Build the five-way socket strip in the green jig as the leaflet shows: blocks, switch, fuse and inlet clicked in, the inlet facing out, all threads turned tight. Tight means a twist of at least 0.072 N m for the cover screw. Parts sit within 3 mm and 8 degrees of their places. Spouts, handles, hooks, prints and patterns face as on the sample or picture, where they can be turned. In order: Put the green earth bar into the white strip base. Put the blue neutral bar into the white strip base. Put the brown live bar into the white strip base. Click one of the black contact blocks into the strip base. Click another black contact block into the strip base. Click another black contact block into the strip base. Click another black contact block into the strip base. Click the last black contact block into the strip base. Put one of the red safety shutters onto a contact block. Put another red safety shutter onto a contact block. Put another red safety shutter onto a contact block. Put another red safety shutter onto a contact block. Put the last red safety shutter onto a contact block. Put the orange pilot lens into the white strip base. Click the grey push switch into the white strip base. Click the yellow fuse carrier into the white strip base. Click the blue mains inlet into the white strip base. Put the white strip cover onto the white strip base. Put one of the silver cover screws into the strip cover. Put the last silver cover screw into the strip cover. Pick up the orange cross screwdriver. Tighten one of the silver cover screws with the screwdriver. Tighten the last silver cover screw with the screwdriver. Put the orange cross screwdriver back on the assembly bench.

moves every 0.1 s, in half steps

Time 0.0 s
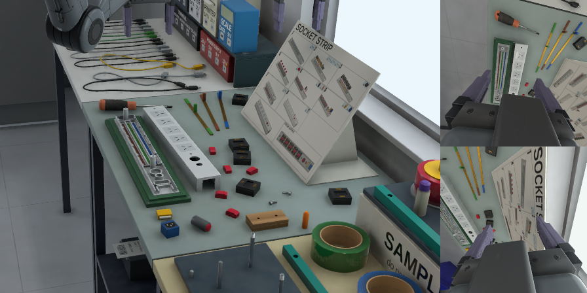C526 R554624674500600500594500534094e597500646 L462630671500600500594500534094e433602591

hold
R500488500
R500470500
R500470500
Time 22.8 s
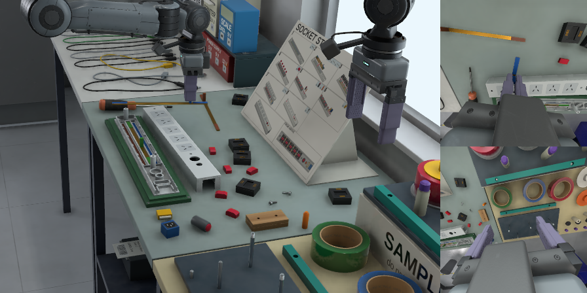C526 R569619517500600500534500406094e539497473 L488673670500600501509501400007e409607629

L473502433499562501500
L474502435499560501500
L473502433500560500500
L471504432500562500500
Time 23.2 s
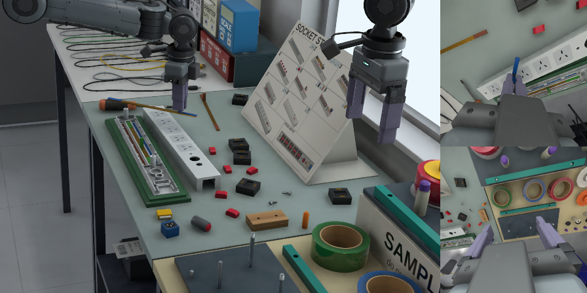C526 R569619517500600500534500406094e538497473 L482674655500600501462501407007e397601635

L474502435499562501500
L476502433497562500500
L474502432497562500500
L470504430500560500500
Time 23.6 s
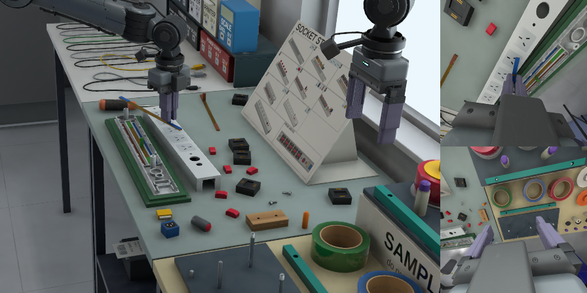C526 R569619517500600500534500406094e538497473 L477674639500600500424501435007e390597651

L473506428500558500500
L472512423501548501500
L469522417504536504500
L475536448504522504500e583518560
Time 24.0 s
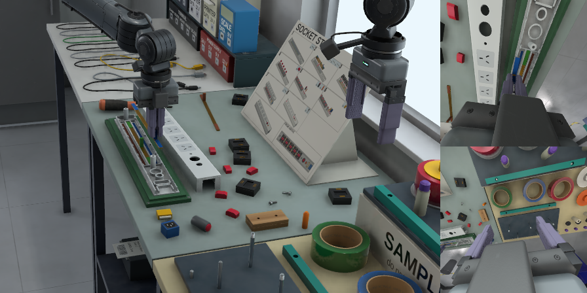C526 R569619517500600500534500406094e539497473 L470678623499600503407500465007e403598677

L490544480501508501500e548512521
L499534496
L499514496
hold
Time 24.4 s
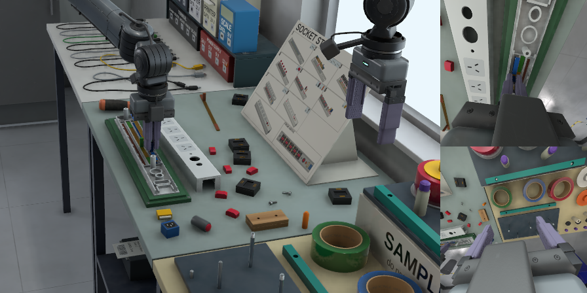C526 R569619517500600500534500406094e539497473 L469684621499600503406500466007e409600680

hold
hold
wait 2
L501500501
hold
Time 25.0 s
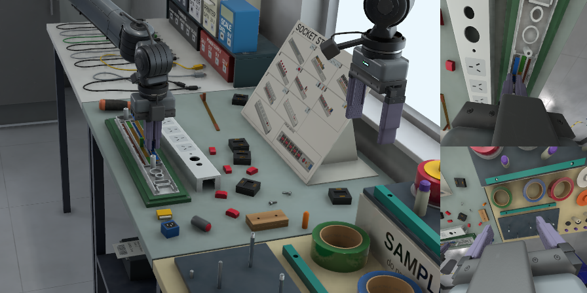C526 R569619517500600500534500406094e539497473 L469684622499600503406500466007e409600680

hold
hold
L500504500
L503506500500502500500
L503508500
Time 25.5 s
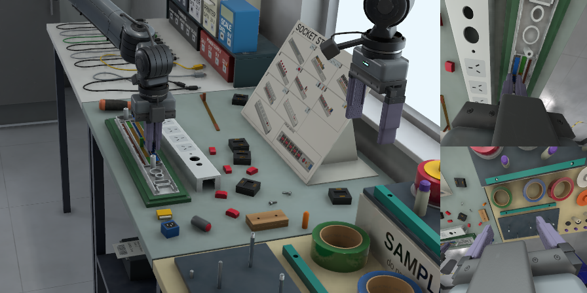C526 R569619517500600500534500406094e539497473 L470685622499600503406500466007e410600680

L500510500
L500512500497500500500
L500500500500500500500
L500500500500500500500
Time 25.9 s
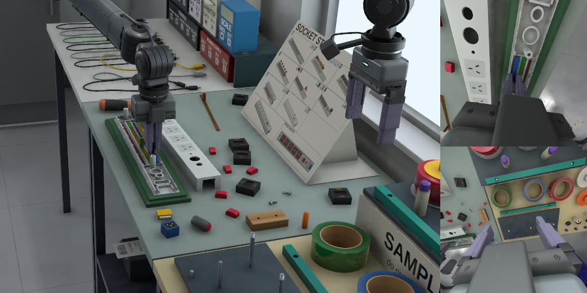C526 R569619517500600500534500406094e539497473 L470685621499600503406500467007e410600680

hold
hold
hold
hold
L499502501493500498500
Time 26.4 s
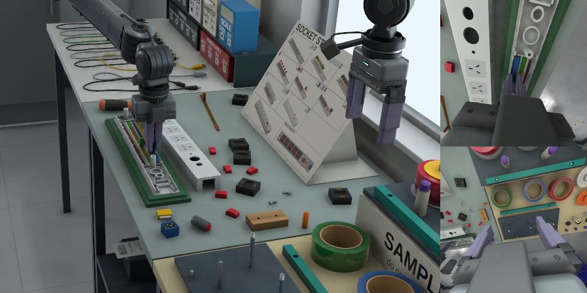C526 R569619517500600500534500406094e539497473 L470685622499600503406500467007e410600680

L497502503489500497500
L496504501
hold
hold
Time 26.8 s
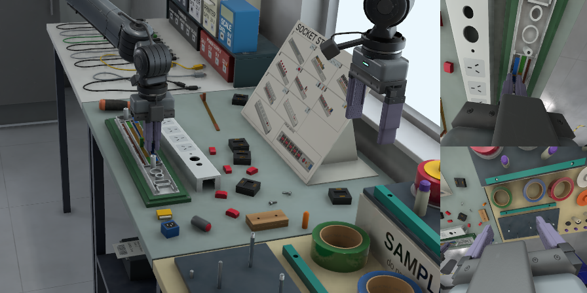C526 R569619517500600500534500406094e539497473 L469685622500600499406500467007e407599680

L500500497
L502500496
hold
L501500499
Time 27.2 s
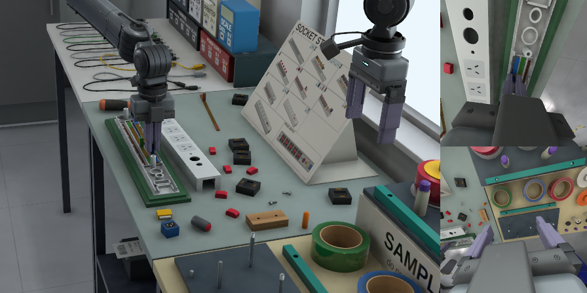C526 R569619517500600500534500406094e539497473 L469685621500600498406500466007e407599679

L503500500
hold
L503498503
L501498504
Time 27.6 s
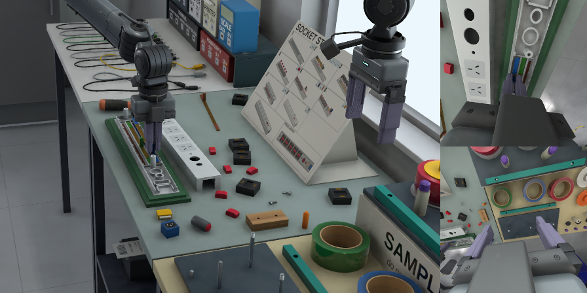C526 R569619517500600500534500406094e539497473 L470685621500600498406500466007e406599679

L498500504
hold
L499500501
L499500499
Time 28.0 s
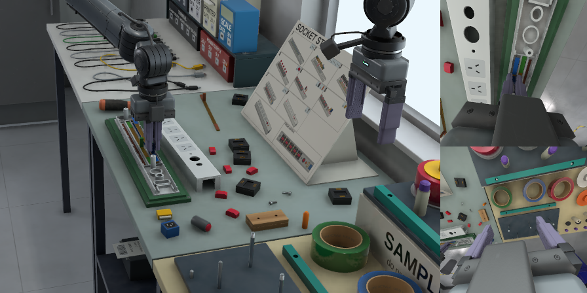C526 R569619517500600500534500406094e539497473 L469685622500600498406500467007e406599679

L500500497
hold
hold
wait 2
L500504500
